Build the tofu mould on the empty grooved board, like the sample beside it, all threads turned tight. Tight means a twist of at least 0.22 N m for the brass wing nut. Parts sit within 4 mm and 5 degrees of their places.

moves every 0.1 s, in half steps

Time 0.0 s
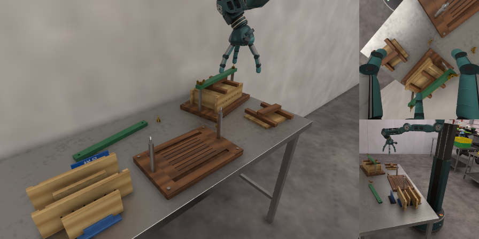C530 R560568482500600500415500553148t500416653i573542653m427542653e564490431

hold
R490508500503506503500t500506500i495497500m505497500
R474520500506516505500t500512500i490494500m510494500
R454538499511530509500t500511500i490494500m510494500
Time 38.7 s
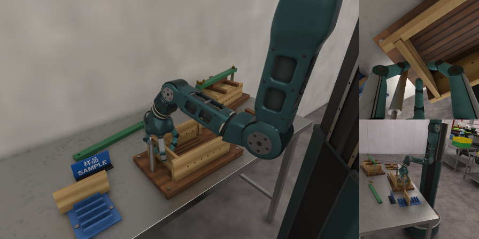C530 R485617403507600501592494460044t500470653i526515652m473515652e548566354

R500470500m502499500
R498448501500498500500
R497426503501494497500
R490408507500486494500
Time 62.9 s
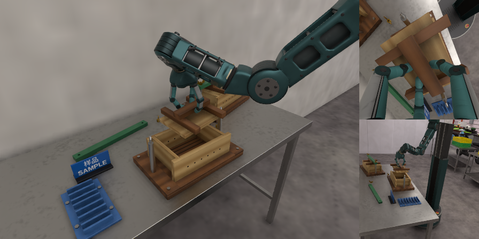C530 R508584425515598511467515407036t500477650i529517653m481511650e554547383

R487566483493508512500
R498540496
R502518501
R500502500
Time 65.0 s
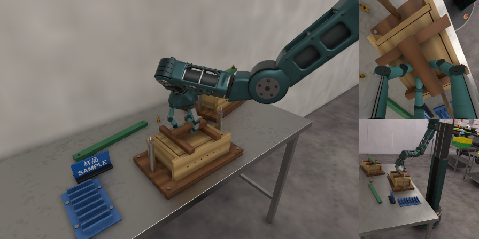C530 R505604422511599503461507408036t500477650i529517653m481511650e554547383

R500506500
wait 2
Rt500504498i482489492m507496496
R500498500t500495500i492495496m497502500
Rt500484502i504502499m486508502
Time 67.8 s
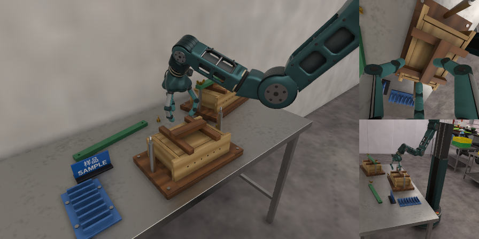C530 R498592427503600499553498415070t500456652i537522652m463522652e563552386

R494500506501476505500
R497500501501490503500
hold
R500500500
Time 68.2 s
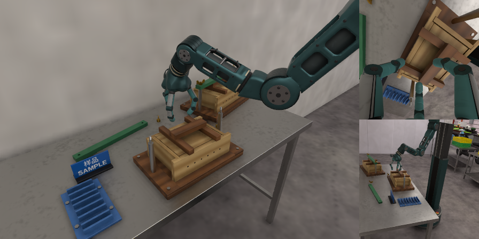C530 R497592428500600500562500422070t500456652i537522652m463522652e565553386

B501500500
B506500502
B517500506
B530500511
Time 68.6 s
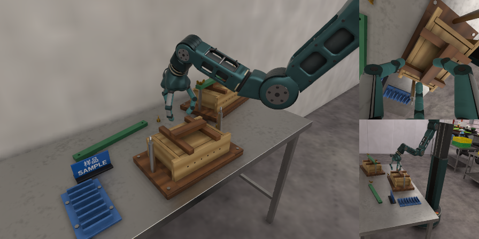C530 R495591429500600500562501422070t500456652i537522652m463522652e562553388

B542501515
B552501519
B561501520
R497502501 B566501521
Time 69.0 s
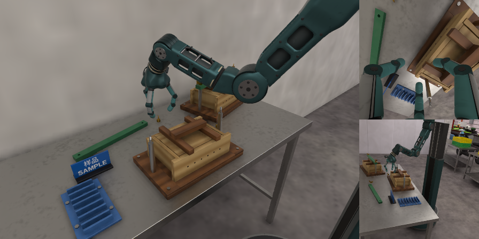C530 R476592436500600500566500425070t500456652i537522652m463522652e545553398

B568501523
B568502524
B566502523
B561501521
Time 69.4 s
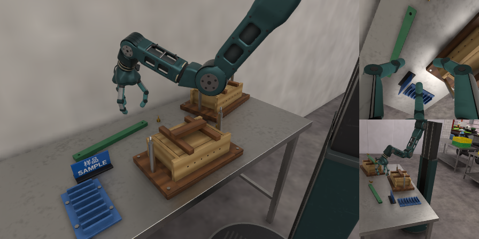C530 R449592444500600500571500430070t500456652i537522652m463522652e521553410

B554501516
R503498500 B544501515
B533501512
B521500506
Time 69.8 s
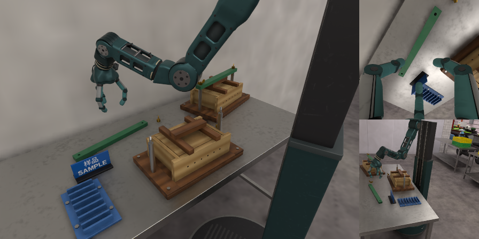C530 R431593448500600500574500433070t500456652i537522652m463522652e504553418

hold
hold
hold
hold
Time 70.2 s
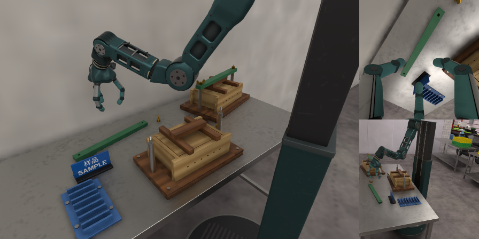C530 R428592449500600500574500433070t500456652i537522652m463522652e502553419

hold
hold
R497520500
R501538498
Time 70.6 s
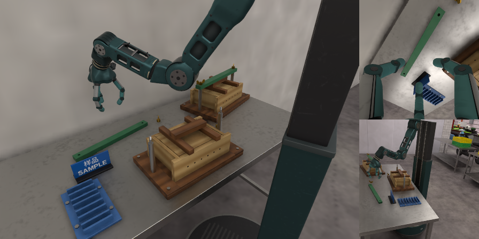C530 R428592449500600500574500433070t500456652i537522652m463522652e502553419

R504560498
R503572500
R501582498
R500584500
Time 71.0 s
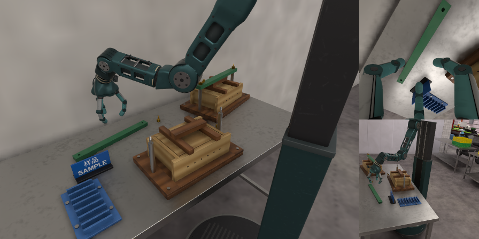C530 R429607449500600500574500433070t500456652i537522652m463522652e505555418

R500582500
R500576500
R501560498
R501542498
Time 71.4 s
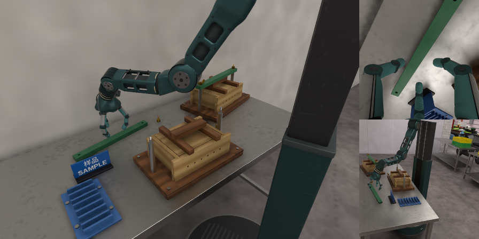C530 R429622449500600500574500433070t500456652i537522652m463522652e504555418

R500522500
hold
hold
hold
R501500498
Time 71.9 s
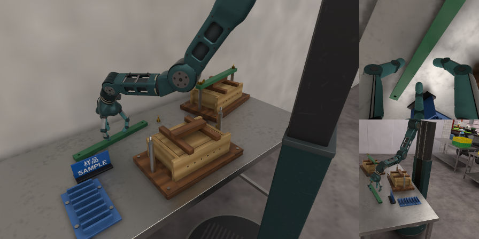C530 R429626449500600500574500433070t500456652i537522652m463522652e504554419

hold
hold
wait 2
R503512500
R503522500
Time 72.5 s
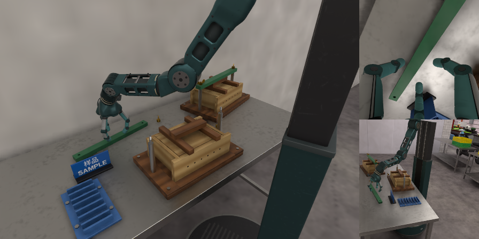C530 R429627448500600500574500433070t500456652i537522652m463522652e504554418

R503532500
R500532500
R500530500
R499522502
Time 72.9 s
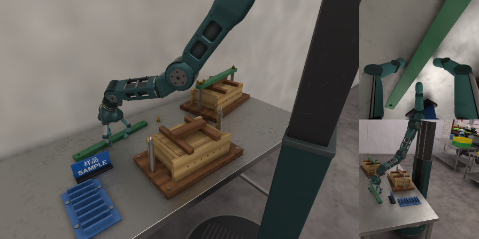C530 R429633449500600500574500433070t500456652i537522652m463522652e502553419

R500514500
hold
hold
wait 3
R499500502
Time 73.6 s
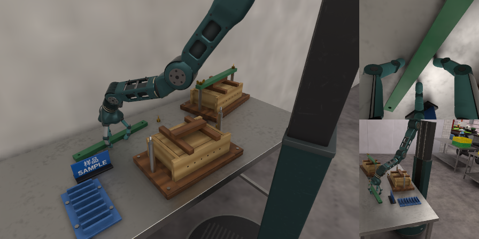C530 R429635449500600500574500433070t500456652i537522652m463522652e501553419

hold
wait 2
Rt500503500i498499500m502499500
Rt500508500i493496500m507496500
Rt500512500i490494500m510494500
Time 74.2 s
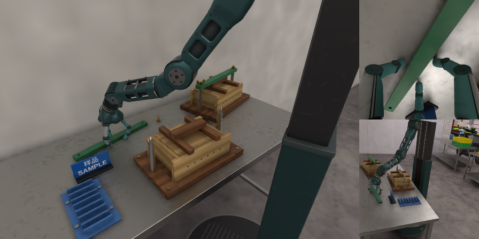C530 R429635449500600500574500433068t500458652i537521653m463521652e501552419

Rt500512500i489494500m510494500
Rt500512500i489494500m510494500
Rt500501499i499499499m501499499
Rt500503497i495497497m505497497
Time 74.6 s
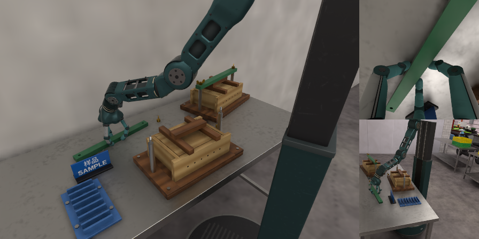C530 R429635449500600500574500433044t500469653i526515653m474515653e501552419

Rt500508496i489494495m510494495
Rt500512495i487492494m513493494
R499492502t500512496i490494496m510494496
R500484500t500515495i491494496m509494497
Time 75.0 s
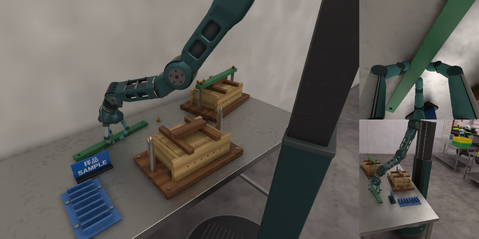C530 R429634449500600500574500433037t500469652i521512650m479512649e501553419

R500470500t500516495i492494497m507495498
R505454494500502500500t500515495i493494497m507495498
R513434475497510500500i493494497m507494497
R528422450494516501500t500514495i493494497m506494497
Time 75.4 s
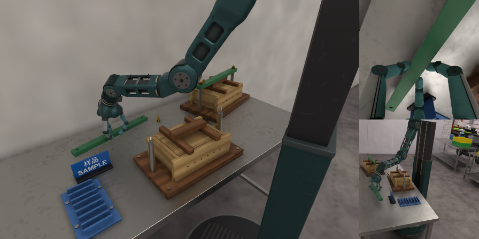C530 R430626447500600500572500431037t500469652i521512650m479512650e505556417

R541416428494512501500i494493497m506493497
R548416413497504500500i494493497m506493497
R553420401501490498500t500515495i494492497m506493497
R554428397505478497500i495492497m505492497
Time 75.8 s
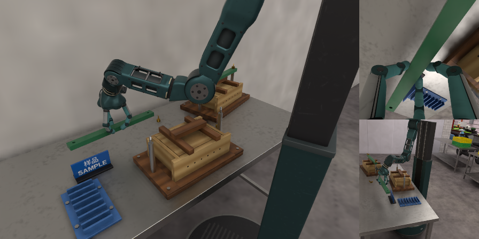C530 R439609430499600498570500429037t500469652i521512650m479512650e517561410

R556434394505470497500t500514496i490494496m510494496
R556436394503466497500
R556436394500462497500
R555438395500458497500
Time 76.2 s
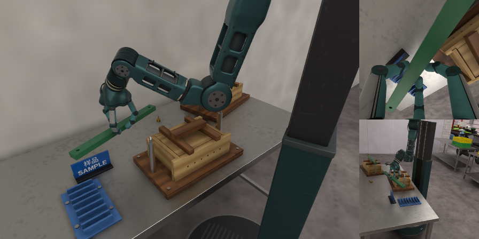C530 R451595409500600501585501447035t500468653i519511650m481511650e526564404

R550446404498460499500
R545454420498464499500
R533466441498472499500
R520476460498480499500
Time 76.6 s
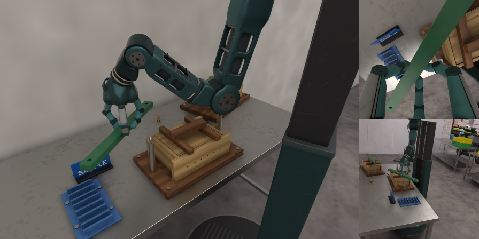C530 R460585392500600501595501469034t500468653i519511650m481511650e530565401

R509488479
R504496493
hold
hold
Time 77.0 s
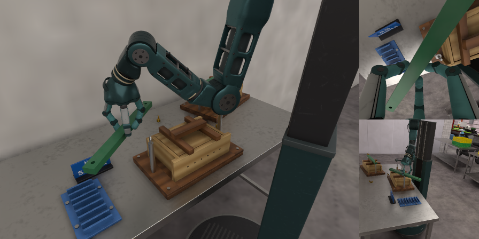C530 R461584390500600500596500473034t500468653i519511650m481511650e530565401

B498500497
B494500488
B487500474
B480501459
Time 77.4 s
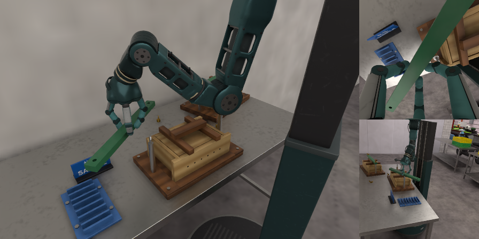C530 R463585392501600500595499469034t500468653i519511650m481511650e532565400

B473501446
R504496501 B468502436
B464502429
B461503422
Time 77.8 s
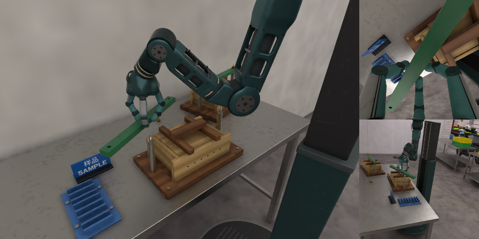C530 R474584401500600500589500455034t500468653i519511650m481511650e543565398

B459503419
B459504417
B460504420
B462503424
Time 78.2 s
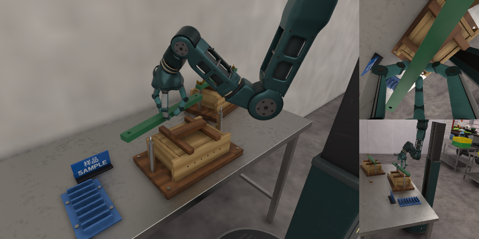C530 R493584412500600500575500433034t500468653i519511650m481511650e557565393

B465503433
B469502441
B474502451
B481501464
